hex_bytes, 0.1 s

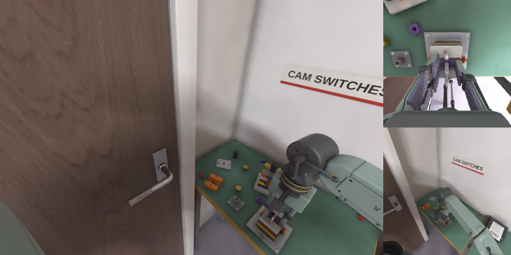R 250 467 244, 0 100 0, 63 0 -78, 28. Base. Camera 548, 0 55 84, 100 0 0

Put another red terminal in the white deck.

7FE7FD7BD800800800C44800800800
